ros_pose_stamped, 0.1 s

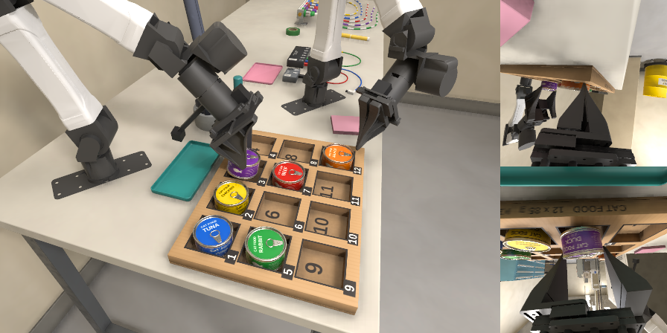R 234 -46 59, 49 47 -74, -76 64 -10, 65. L 316 205 36, 12 -79 -61, 99 15 0, 0. Camera 664 -295 447, -65 40 -64, 53 85 -1
right_pose: {position: {x: 0.2339, y: -0.0462, z: 0.0587}, orientation: {x: -0.410, y: 0.838, z: 0.110, w: 0.343}}
right_gripper: {position: 0.0647}
left_pose: {position: {x: 0.3162, y: 0.2048, z: 0.0362}, orientation: {x: 0.584, y: 0.679, z: -0.288, w: 0.338}}
left_gripper: {position: 0.0000}

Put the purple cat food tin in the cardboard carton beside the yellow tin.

right_pose: {position: {x: 0.2345, y: -0.0410, z: 0.0574}, orientation: {x: -0.411, y: 0.835, z: 0.108, w: 0.349}}
right_gripper: {position: 0.0547}
left_pose: {position: {x: 0.3162, y: 0.2049, z: 0.0362}, orientation: {x: 0.584, y: 0.680, z: -0.288, w: 0.338}}
